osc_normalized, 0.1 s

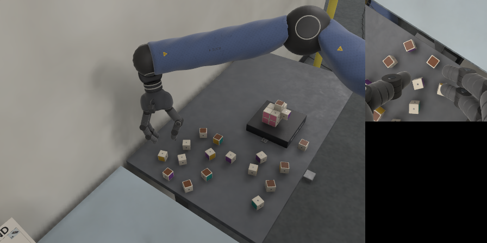R 874 167 204, -27 11 -96, 73 67 -13, 45, tips 0 -34 176, 15 33 178, -15 34 178. Base. Camera 199 557 1013, 59 -41 -70, -64 -77 -8

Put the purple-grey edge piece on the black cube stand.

[0.001, -0.031, -0.066, 0.031, -0.049, 0.229, 0.46, 0.000, 0.000, 0.000, 0.000, 0.000, 0.000, 0.000, 0.000, 0.000, 0.000, 0.000, 0.000]
